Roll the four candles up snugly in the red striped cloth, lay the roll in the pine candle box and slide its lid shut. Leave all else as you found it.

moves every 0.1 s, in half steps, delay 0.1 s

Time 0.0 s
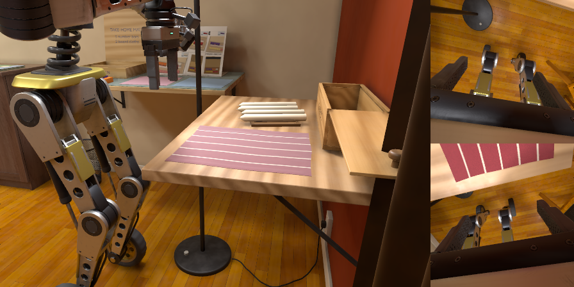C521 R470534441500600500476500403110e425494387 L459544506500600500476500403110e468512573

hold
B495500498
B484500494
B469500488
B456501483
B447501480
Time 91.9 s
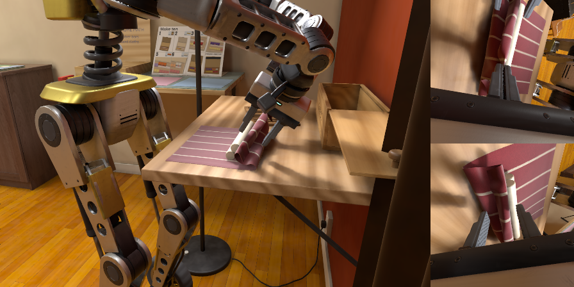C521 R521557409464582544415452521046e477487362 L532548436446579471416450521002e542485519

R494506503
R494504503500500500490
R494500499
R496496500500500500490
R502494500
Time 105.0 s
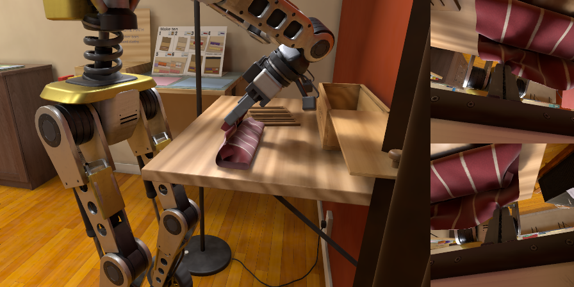C521 R509548406432572517476500403002e485477370 L518548445432572517476500403002e538502507

R517526494501500510500 L517524496503500510500e503498478
R508518497 L508516499
hold
R500502498498498500500 L500502500500500500500
hold
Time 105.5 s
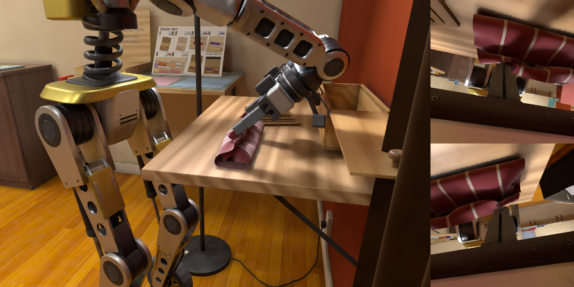C521 R512552406428567518476500403002e487485382 L521552444428567518476500403002e538501502

R500500500500500500500
hold
hold
hold
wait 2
R503498494500500500513 L504496504500500500513
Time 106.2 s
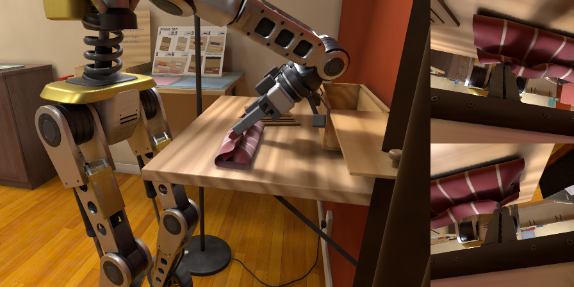C521 R512552405428567517476500403002e487485383 L521552444428567518476500403002e538502502

R503494490500500500528 L505494509500500500529
R501492490 L507492509
R501490490 L507490507
R507480493 L510480503e510482503
R511472495 L512470499e516470502
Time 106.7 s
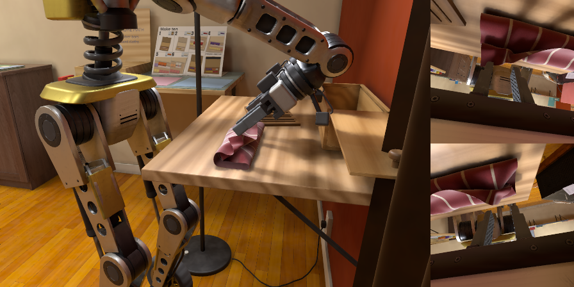C521 R512550403428567517476500403030e487484382 L523550446428567518476500403031e539501503

R508478499 L508478499e512478499
hold
L500500500
hold
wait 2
R496498483495500487500 L500498500493512495500
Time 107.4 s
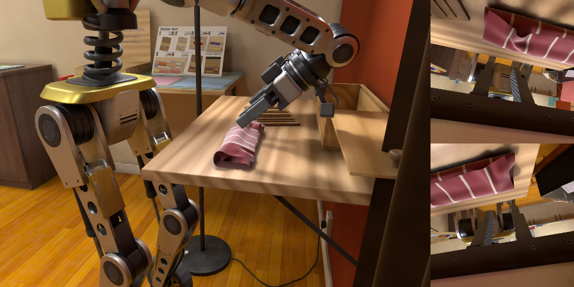C521 R514546403428567517476500403030e488482381 L524547446428567518476500403031e541496503

R494494469493500473497 L500496500487524492500
R497488457492500465500 L498494498485530490500e509482491
R503484454492500465496 L498494498483532490500e513474491
R518478448492502465500 L498498496481532490500
R531474443492502465495 L495502491483532490500
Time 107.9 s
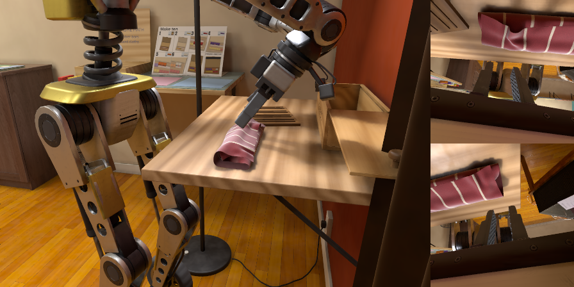C521 R513545396443581513477499403023e482470363 L524546446436573523459493409031e543493502

R538470438492500465500e469448458 L493504487483532490500
R538468436492500465495 L494506485481532490503
R536472438492500465500 L494508485481532488500
R531478439490500465497 L492508485483532488500
R525484439490500465500 L492506485483532490500
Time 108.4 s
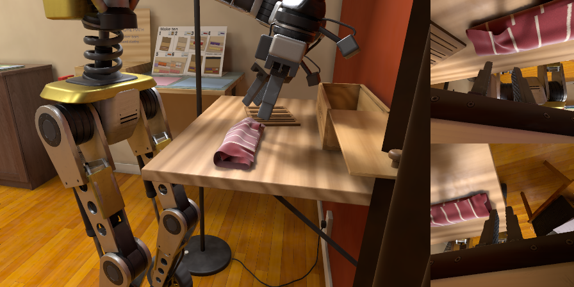C521 R522537380473596507476500403013e473458350 L523547443451583527433484428034e543492499

R517492440490500465500 L492506485483532490500
R509498441492500465500 L494506483483532490500
R505502442492500465497 L494508483483532490503
R503504444490500465500 L492508483483532490500
R501506444490500463500 L492506483481532490500
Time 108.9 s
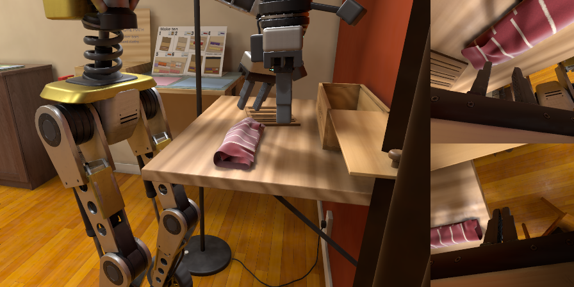C521 R527534362510600498476500403004e459453339 L521549438470592525411482458037e543492496

R501504444492500463500 L492504483481532490500
R501504444492500465495 L492506483483532490500
R501504444490500465500 L492506483483532490500
R500504446490500467500e444514479 L492506481483530490503
R500500464495498477500e461508487 L492504481483530490500
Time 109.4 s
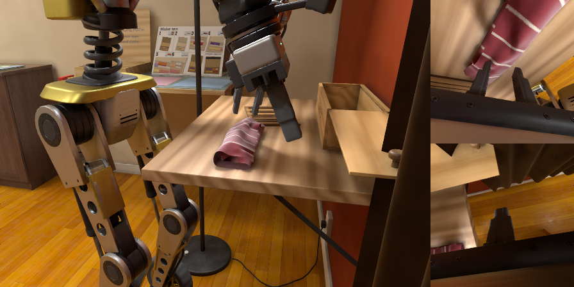C521 R527536346542590489476500403000e442455331 L518550433486598516401487490037e543492495

Re486500496 L492504481481532490500
L492506481481532488500e502494498
L492506483483530490500
L493502487489522493500
hold
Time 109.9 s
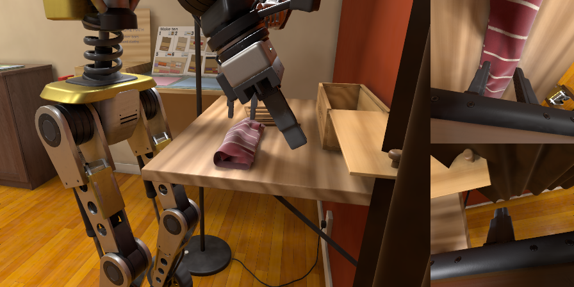C521 R527535342551585488477500403000e438456329 L516552429498600503402497517040e544492494

hold
hold
L500532500500498502497
L498560500
L498554502500500500500
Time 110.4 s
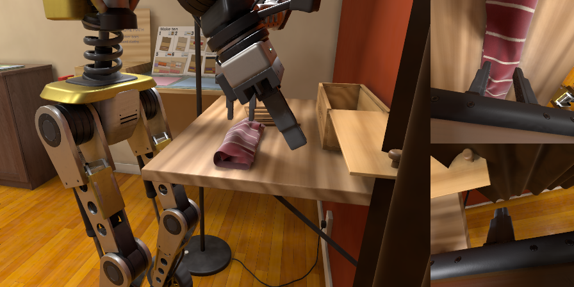C521 R527536342551585488477500403000e438456329 L516552427500600500403500524038e543493494

L500530502
L500512500
hold
hold
L500500500500500500497
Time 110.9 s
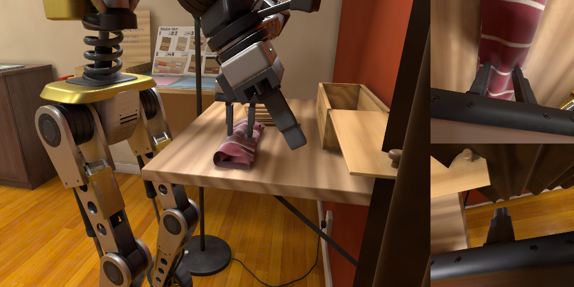C521 R527536342551585488477500403000e438456329 L516562428500600500403500524037e541496494

hold
L500500500500500500497
hold
L500500500500500500497
hold
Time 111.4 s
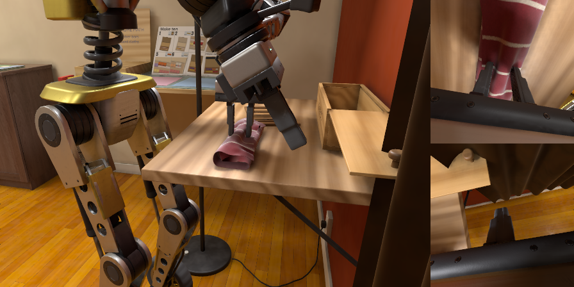C521 R527536342551585488477500403000e438456329 L515562428500600500403500524031e541496494

L500502500500500500497
hold
L500502500500500500497
hold
hold
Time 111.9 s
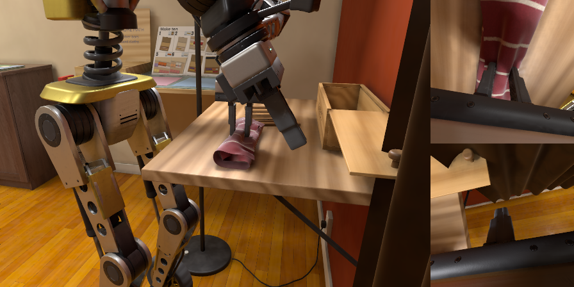C521 R527536342551585488477500403000e438456329 L515562428500600500403500524024e541496494

hold
L504486498
L508472499
L510464497500500500497
L510462499
L518452502
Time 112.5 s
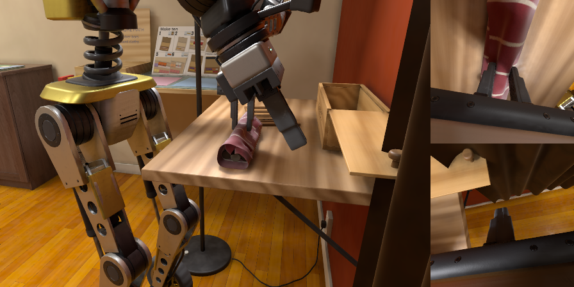C521 R527536342551585488477500403000e438456329 L517558428500600500403500524024e542494494

L525444507
L533436512
L539430515
L541432515
L539438515e511456523
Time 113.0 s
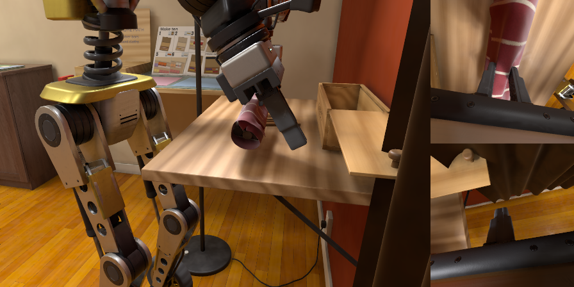C521 R527536342551585488477500403000e438456329 L523544429500600500403500524023e546486499

L535452514e508466521
L529466511
L517484506
L506494503
L500498500
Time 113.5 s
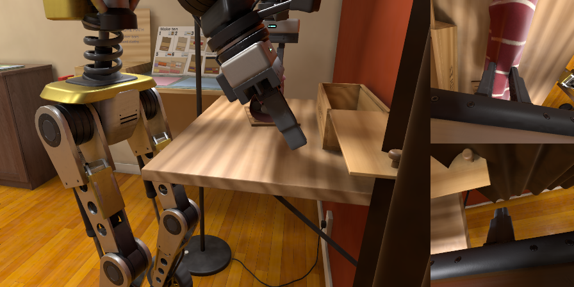C521 R527536342551585488477500403000e438456329 L533531433499600500403499524023e547479504

hold
hold
hold
hold
hold
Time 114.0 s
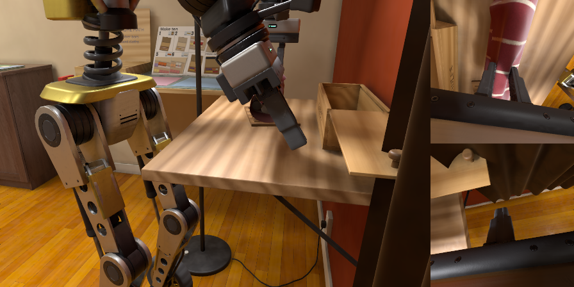C521 R527536342551585488477500403000e438456329 L533531433500600500403500524023e547479504

L511492505
L527488511
L548486522498500498500
L565490530498500496500
L579492533498500496500
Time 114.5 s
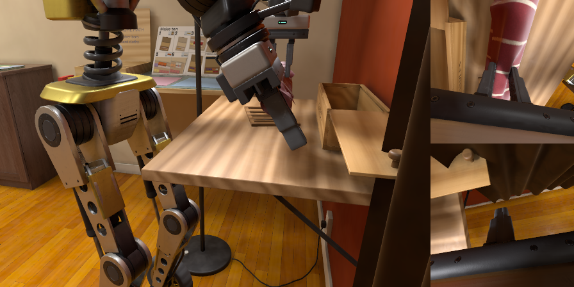C521 R527536342551585488477500403000e438456329 L538529435500600500403500524023e547478507

L582492536498500496500
L584492536499500494500
L584492536
L584492536501500494500
L584492536499500494500
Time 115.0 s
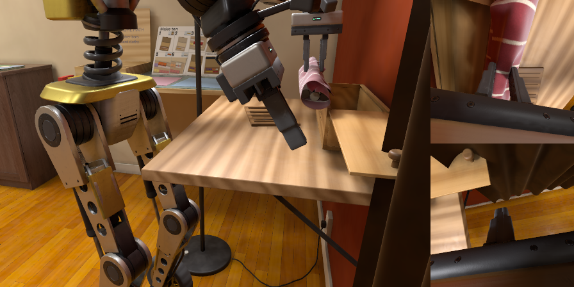C521 R527536342551585488477500403000e438456329 L563527446504600499403505524023e545475517

L584492536499500494500
L584492538499498494500e499486510
L584492538499498494500
L578492535498500496500
L548494520
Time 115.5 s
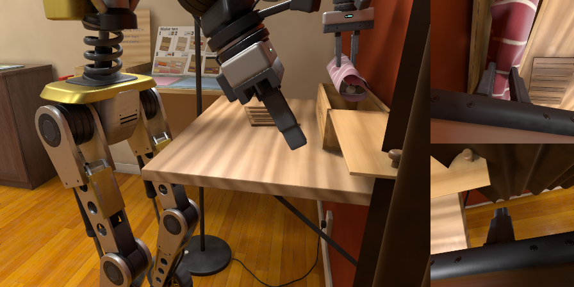C521 R527536342551585488477500403000e438456329 L584526456509600498403509523023e545472520

L515496506500500498500
L500498498
L498498500500500498500
hold
hold
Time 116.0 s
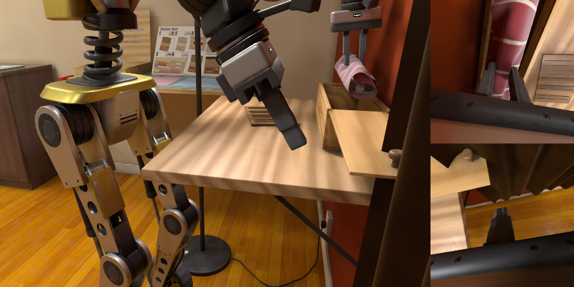C521 R527536342551585488477500403000e438456329 L590525458510599497403510524023e545472520

hold
hold
hold
hold
L500500500
L494512503500500502500
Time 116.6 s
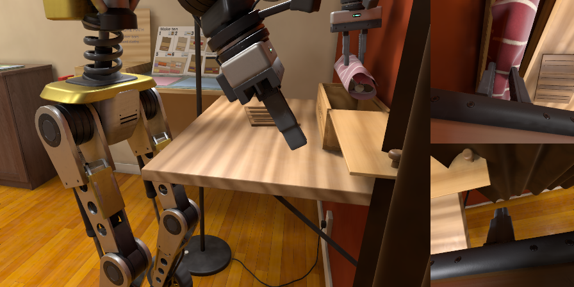C521 R527536342551585488477500403000e438456329 L590525458510599497403511524023e545472520

L489526505
L491546505
L496564504
L498574502
L498576500
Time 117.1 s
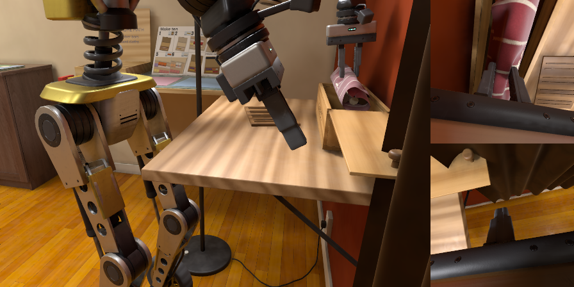C521 R527536342551585488477500403000e438456329 L588535459509600497403510524023e544476521

L498570498500502500500
L500560498
L500544500500500500500e501510490
L500530500
L502518500
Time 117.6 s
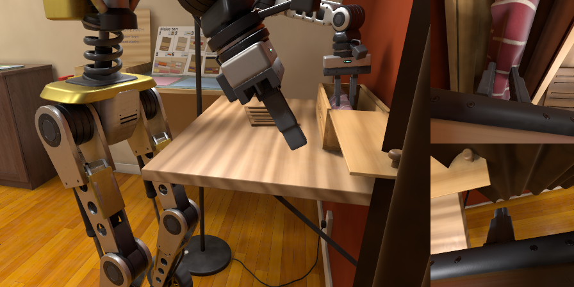C521 R527536342551585488477500403000e438456329 L588553459509600498403509524023e543482518

L500514500
L502510500
L504512500
L506512499
L506508497
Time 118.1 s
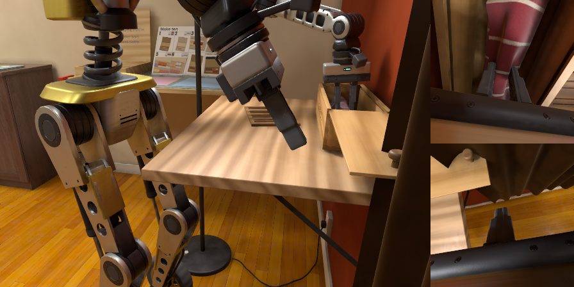C521 R527536342551585488477500403000e438456329 L589557459509600498403509524023e543484517

L508506497
L510508497
hold
hold
hold
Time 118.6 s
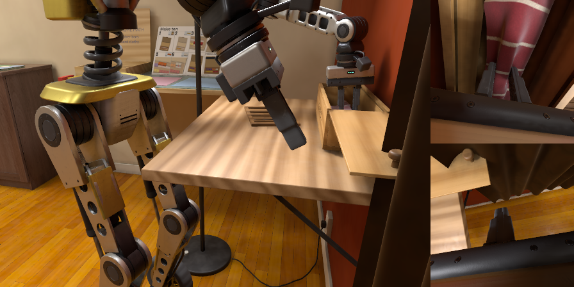C521 R527536342551585488477500403000e438456329 L591559458509600497403510524023e544485515

hold
hold
hold
hold
hold
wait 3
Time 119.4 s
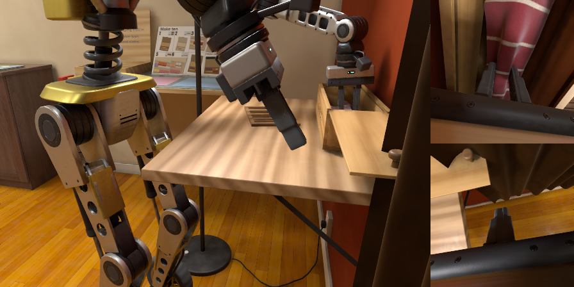C521 R527536342551585488477500403000e438456329 L591559458509600497403510524023e544485515

hold
hold
hold
hold
hold
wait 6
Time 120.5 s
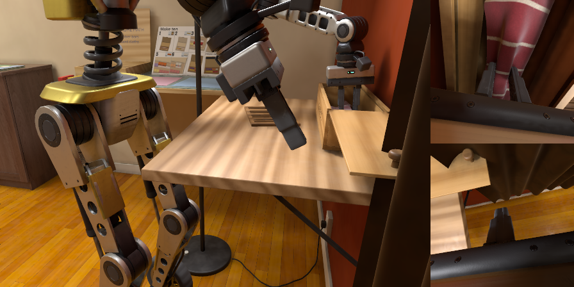C521 R527536342551585488477500403000e438456329 L591559458509600497403510524023e544485515

hold
hold
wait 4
L502504500500500500496
L504504498500500500510
L504504498502500502506
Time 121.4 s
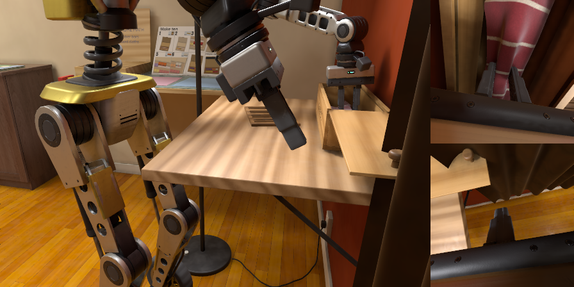C521 R527536342551585488477500403000e438456329 L591559458509600497403510524023e544485515

L502500500
L500498500500500500505
L500498500
hold
L500496502
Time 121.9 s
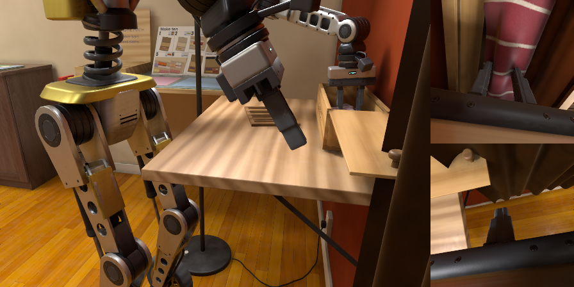C521 R527536342551585488477500403000e438456329 L592559458509600498403509524034e544485514

L500486502
L500470500
L498446500
L498424500
L498412502
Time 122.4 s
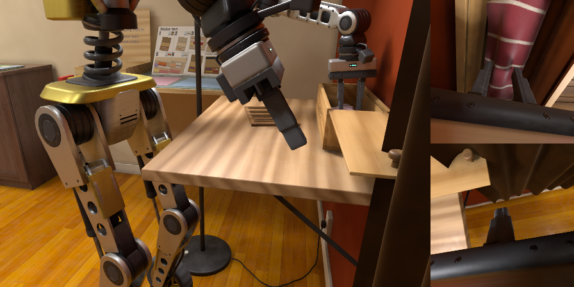C521 R527536342551585488477500403000e438456329 L591552458509600498403509524034e544482516

L496416502
L496448502
L498482500
hold
hold
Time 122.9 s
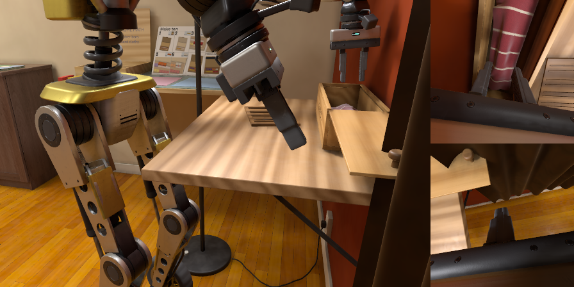C521 R527536342551585488477500403000e438456329 L591536459509600498403509524034e544476519

R531512490 L477498511
R565526481500502500500 L455496523e487488543
R579530479 L448496530
R577528481 L446494528
R558526485 L444492528
